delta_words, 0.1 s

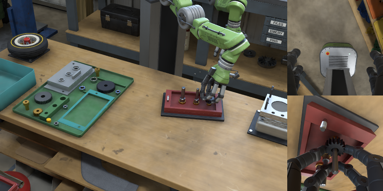R 278 918 1232, -36 93 -12, 32 1 -95, 28, tips 18 -22 146, 18 22 146, -18 7 146, -18 -3 147. L 454 953 1667, 0 100 0, -84 0 -54, 126, tips 18 74 147, 18 -74 147, -18 -74 147, -18 74 147. Base. Camera 984, 1 60 80, 100 -2 0

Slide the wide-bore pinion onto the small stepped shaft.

R down 5 away 1 close 14t500518493i500475489m500475486r500526484 L right 0 B500500500
